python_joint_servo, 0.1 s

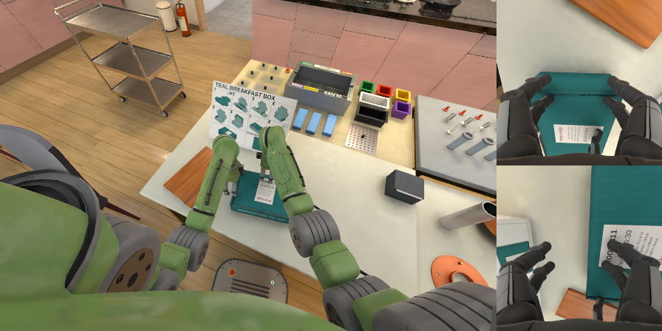R joints -27 7 48 42 140 111 -9, 543 20 881, 13 -2 -99, -99 1 -13, 84, tips 18 -50 147, 18 50 146, -18 45 147, -18 -50 147. L joints -5 -13 38 83 54 -135 -124, 452 152 872, 3 -6 -100, 100 -1 3, 84, tips 18 50 147, 18 -50 147, -18 -50 147, -18 49 146. Torso joints 778. Base. Camera 98 15 1610, 52 11 -85, 21 -98 0
right.servo_j([-0.475, 0.119, 0.836, 0.738, 2.439, 1.936, -0.151])
right.gripper.move(0.084)
right.move_thumb(0.018, -0.050, 0.147)
right.move_index(0.018, 0.050, 0.146)
right.move_middle(-0.018, 0.045, 0.147)
right.move_ring(-0.018, -0.050, 0.147)
left.servo_j([-0.087, -0.223, 0.656, 1.456, 0.940, -2.361, -2.163])
left.gripper.move(0.084)
left.move_thumb(0.018, 0.050, 0.147)
left.move_index(0.018, -0.050, 0.147)
left.move_middle(-0.018, -0.050, 0.147)
left.move_ring(-0.018, 0.049, 0.146)
torso.move(0.778)
base.move(0.000, 0.000, 0.000)

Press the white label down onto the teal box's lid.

right.servo_j([-0.448, 0.079, 0.854, 0.764, 2.434, 1.930, -0.175])
right.move_thumb(0.018, -0.049, 0.146)
right.move_middle(-0.018, 0.041, 0.148)
right.move_ring(-0.018, -0.049, 0.146)
left.servo_j([-0.090, -0.222, 0.646, 1.457, 0.926, -2.349, -2.169])
left.move_middle(-0.018, -0.046, 0.147)
left.move_ring(-0.018, 0.047, 0.147)
